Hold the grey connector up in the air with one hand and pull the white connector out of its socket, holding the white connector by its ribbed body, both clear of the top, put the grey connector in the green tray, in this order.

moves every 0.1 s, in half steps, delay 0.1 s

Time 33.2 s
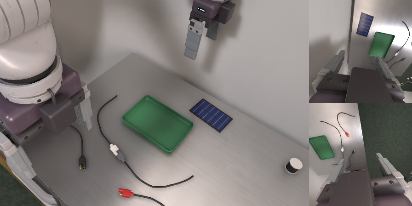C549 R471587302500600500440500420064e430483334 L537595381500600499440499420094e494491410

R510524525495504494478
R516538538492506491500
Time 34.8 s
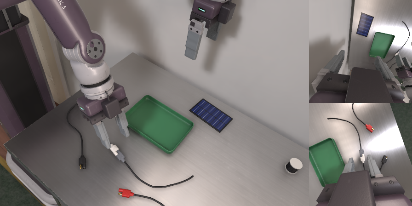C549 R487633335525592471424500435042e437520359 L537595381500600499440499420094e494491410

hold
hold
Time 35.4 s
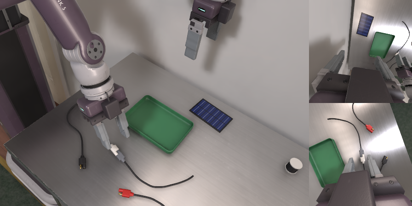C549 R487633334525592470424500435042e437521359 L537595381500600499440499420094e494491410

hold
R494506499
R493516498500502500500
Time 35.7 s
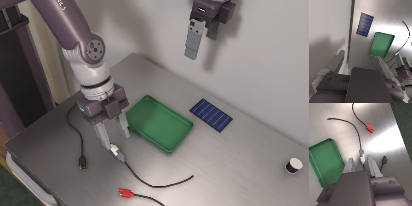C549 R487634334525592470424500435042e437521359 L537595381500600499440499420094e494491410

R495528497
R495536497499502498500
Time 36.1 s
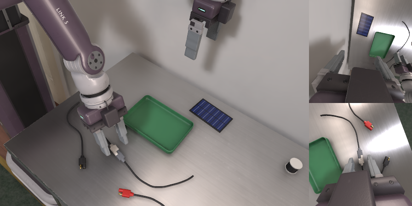C549 R486641334525592470423499436042e437527359 L537595381500600499440499420094e494491410

R497516500
R498506501
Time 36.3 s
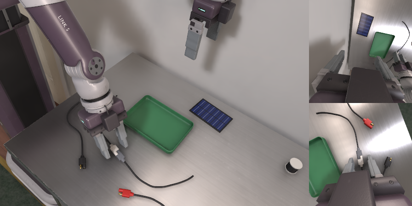C549 R486644333524592470423500437042e437530359 L537595381500600499440499420094e494491410

R498500501499500498500
R497500500499500498460
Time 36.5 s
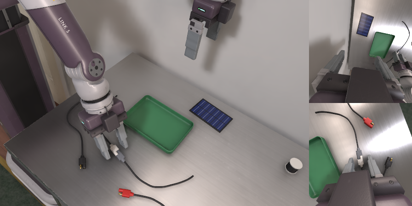C549 R486644333525592470423500437042e437531358 L537595381500600499440499420094e494491410

R497500500500500500460
R501500502500500500476
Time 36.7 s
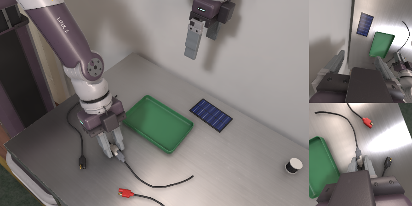C549 R486644333525592470423500437016e436531359 L537595381500600499440499420094e494491410

hold
hold
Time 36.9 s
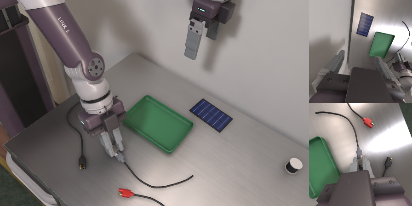C549 R486644333525592469423500437016e437531359 L537595381500600499440499420094e494491410

hold
R497494500 L493498498499504498460
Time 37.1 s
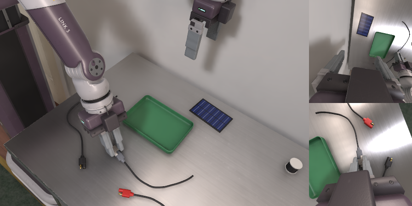C549 R486644333525592469423500437016e436531359 L537595381500600499440499420094e494491410

R497484500500498500500 L491498495497508497460
R497466500500494500500 L485498489495514497460
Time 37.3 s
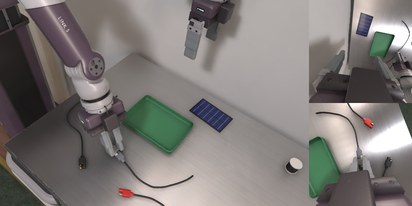C549 R486643333525592469423500436016e436531359 L537596380500600499438499422076e494491410

R497452500497490500500 L476498484492522496481
R497436500496482501500 L472498479489528493500
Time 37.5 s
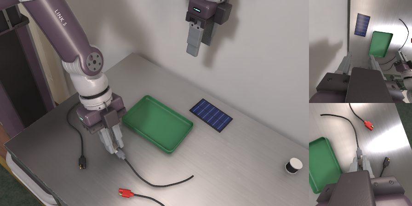C549 R486639333526592470425500434016e436528359 L535596379501600496433498426042e493490410

R497424500494474502500 L470496476488532492500
R499422496493470501500 L468498477489532493500
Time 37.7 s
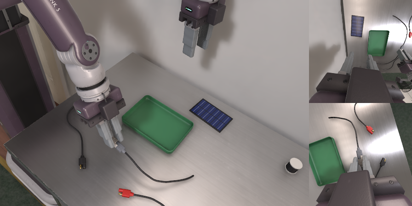C549 R486631333529591471431499428016e434522359 L532596376504600492425497434042e491488409

R499426496493468501500 L470498476489532493500
R499440496493466501500 L471498475486534493500
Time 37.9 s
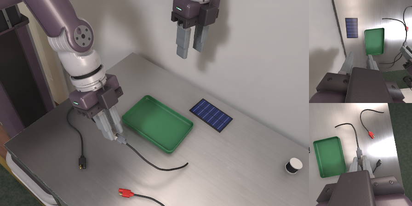C549 R486623333532590472440497420016e431514359 L529595374505599487417497444042e489487409

R500456497491464502500 L470500476486532493500
R500472497491466502500 L470498476489532493500
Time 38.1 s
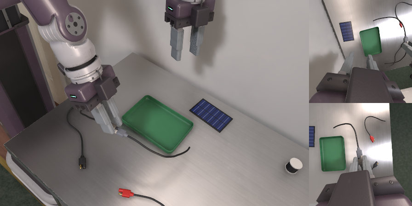C549 R487617333536590474451494413016e428509358 L526596371506598481410497456042e487486409

R499482498493466501500 L470498476489532493500
R499488498492466499500 L468500477488534495500
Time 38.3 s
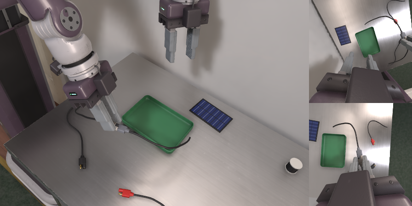C549 R487614332539589477467490406016e426505357 L522596367506597476405498470042e485485409

R497492500492466499500 L470498476486534493500
R500492500493466501500 L470498476486534493500
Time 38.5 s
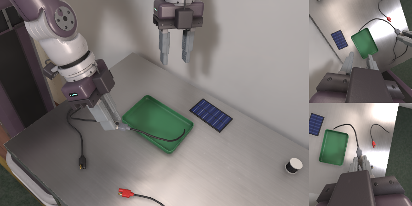C549 R487614332541588478476488404016e425505357 L519596365505596472402499480042e484485409

R497492500493466501500 L470498476488532495500
R497492500493466501500 L470498476489532493500
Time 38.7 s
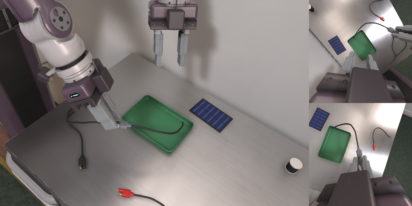C549 R487613332544588482489485402016e424505356 L516596362504594466400501492042e482485409

R499490498493466501500 L470498476488534492500
R499490498493466501500 L470498476486534493500
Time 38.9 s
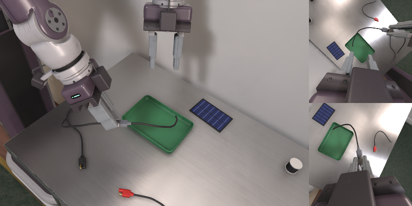C549 R487612332546588485502482402016e422505355 L513596359502592462400504504042e481486409

R499492498492466499500 L470498476488534495500
R499492498492468499500 L471500477489534493500
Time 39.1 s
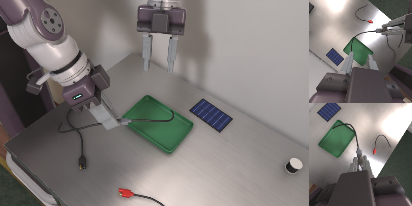C549 R487611332547588489516480403016e422504354 L510596356500590457402508517042e479487410

R497492500493466501500 L471500477488532492500
R497492500493466501500 L470498476486532493500
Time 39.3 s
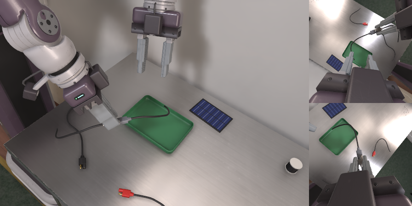C549 R487610332548587493528477407016e421505353 L506596354497589454405511529042e478489410

R498492501493466501500 L470498476488534495500
R500492500493466501500 L470500476488534495500
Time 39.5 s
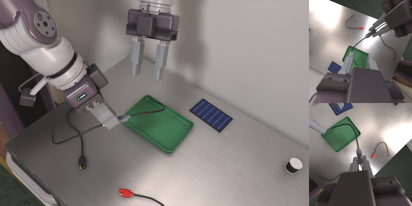C549 R487610331549587497540474412016e420504352 L503596351493586450410516540042e477491410

R499492498494468499500 L471502475486532493500
R499492498494470499500 L473508473486530493500
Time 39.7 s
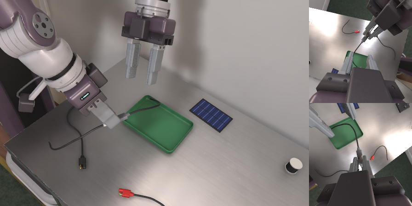C549 R487609331549587501551472419016e421504351 L500596348488584448416520551042e476493409

R497492500494474499500 L474516472489530493500
R498494501496482501500 L478524474491528495500
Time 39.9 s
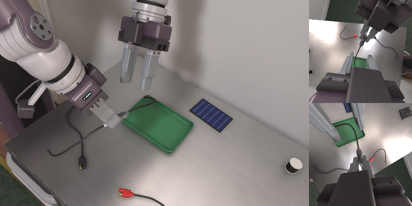C549 R487608331549587504560470426016e421504349 L497598345484582445423525559042e476495408

R498496501497490500500 L482528476492522496500
L490522482495514497500
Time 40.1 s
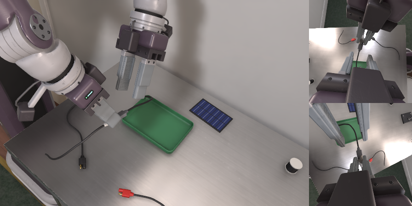C549 R487608331548588506565470430016e421503349 L495601342480581445430528566042e477499406

L492516491496508498500
R498498501500500500500 L495506497497504500500
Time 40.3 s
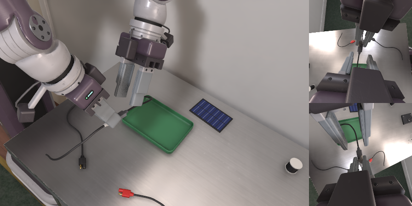C549 R487608331548587506565469431016e421503349 L494603339479580444434530569042e477502405

hold
hold
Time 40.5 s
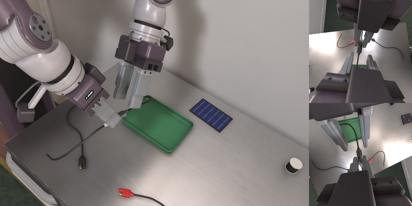C549 R487608331548587506565469431016e421503349 L494604339478580444435531569042e478503404

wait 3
R498498504
L497498503
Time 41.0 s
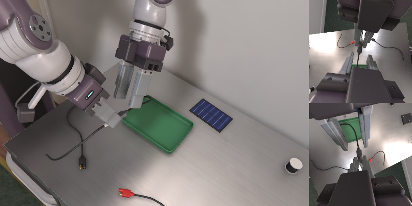C549 R487608331548587506565469431016e421503349 L494604339478580444435531569042e478503404

hold
hold
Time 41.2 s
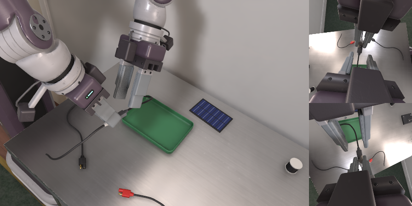C549 R487608331548587506565469431016e421503349 L494604339478580444435531569042e477503404

hold
L500502497500500497500
L501508492
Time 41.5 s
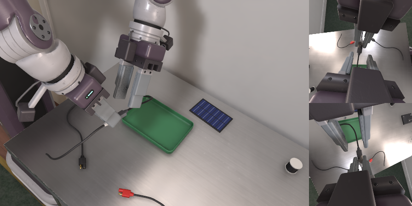C549 R487608331548587506565469431016e421503349 L494604339478580444435531569042e477503404

L498514488
L498518488502500499500
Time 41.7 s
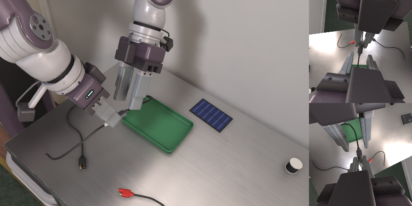C549 R487608331548587506565469431016e421503349 L494605338479580444435531569042e477504403

L496514493
L496508495
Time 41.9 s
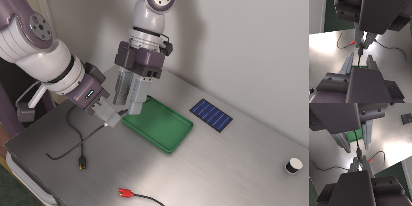C549 R487608331548587506565469431016e421503349 L494607337479581445435531570042e478506402

hold
hold
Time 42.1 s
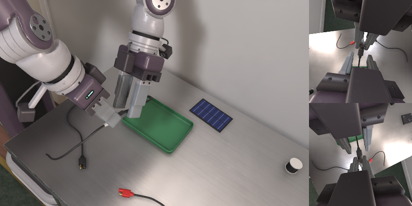C549 R487608331548587506565469431016e421503349 L494608336479581445435531570042e478507401

hold
L498498501500500500460
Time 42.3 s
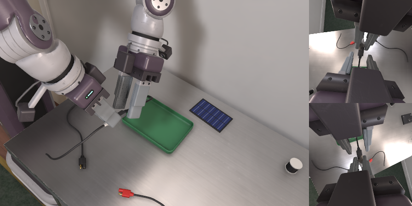C549 R487608331548587506565469431016e421503349 L493608336479581445435531570042e478507401

L498498501500500500460
L498498501500500500467
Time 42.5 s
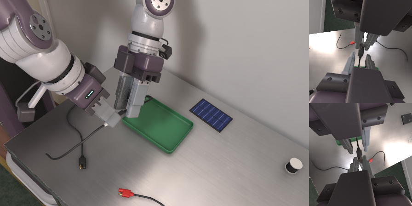C549 R487608331548587506565469431016e421503349 L494608336479581445435531570018e478507401

hold
hold
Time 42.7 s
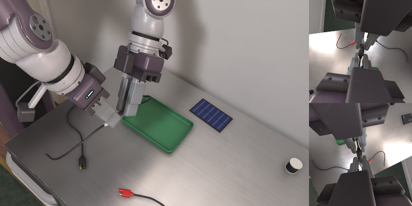C549 R487608331548587506565469431016e421503349 L494608336479581445435531570016e478507401

hold
hold
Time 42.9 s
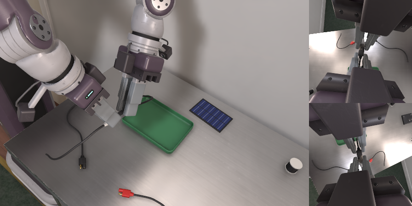C549 R487608331548587506565469431016e421503349 L494608336479581445435531570016e478507401

R500498500500500500511
hold
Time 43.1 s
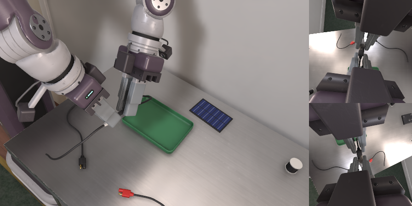C549 R487608331548587506565469431021e421503349 L494608336479581445435531570016e478507401

hold
R497500500
R493504495
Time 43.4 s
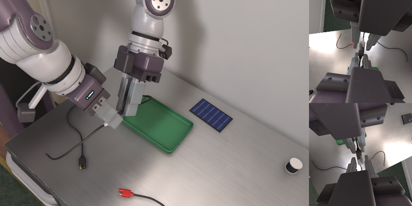C549 R487608331548587507565469431027e421503348 L494608336479581445435531570016e478507401

R492508494
R494508492500498497500
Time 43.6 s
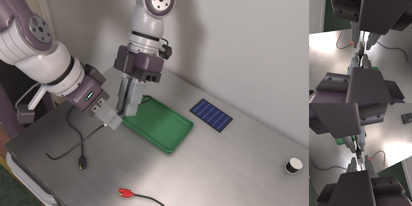C549 R487609330548587507565469431027e421504348 L493608336479581445435531570016e478507401

R495506494
R496502498500500500500
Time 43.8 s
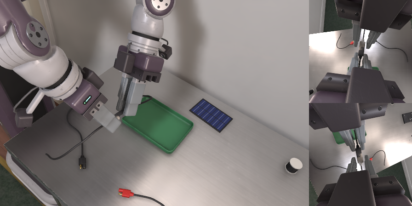C549 R486610329549587507565469431027e420506347 L494608336479581445435531570016e478507401

hold
R498498501500500500473
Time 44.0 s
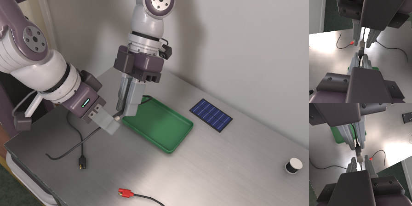C549 R486610329549587507565469431027e420505347 L493608336479581445435531570016e478507401

hold
hold
